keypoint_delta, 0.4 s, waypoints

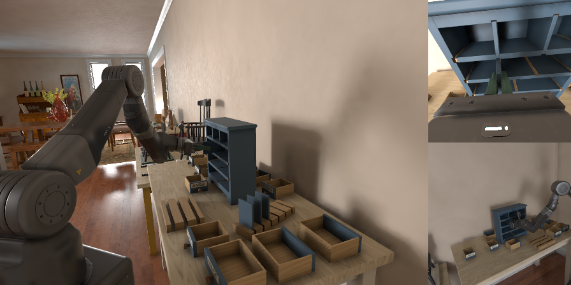R -43 263 1083, 92 23 31, 32 0 -95, 7. Base. Camera 1252, -1 21 98, 100 4 0

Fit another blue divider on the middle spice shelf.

R545500516502499493497499506 B500500500
